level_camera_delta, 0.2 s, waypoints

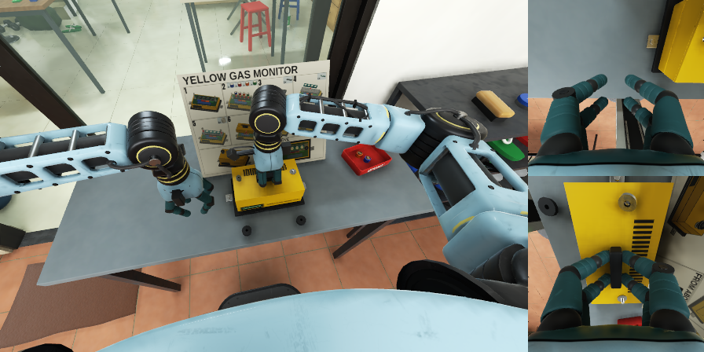R 8 456 304, 0 100 2, -19 -2 98, 9, tips 19 -13 130, 19 13 130, -19 12 130, -19 -13 130. L -168 444 214, 0 100 0, 98 0 19, 23, tips 19 19 131, 19 -19 131, -19 -19 131, -19 20 131. Base. Head -11 56. Camera 551, 0 83 56, 100 0 0

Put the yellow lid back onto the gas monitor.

R500495500500500500491t500522489i500465476m500466477r500532480 L500500500i500500500m500500500r500500500 B500500500
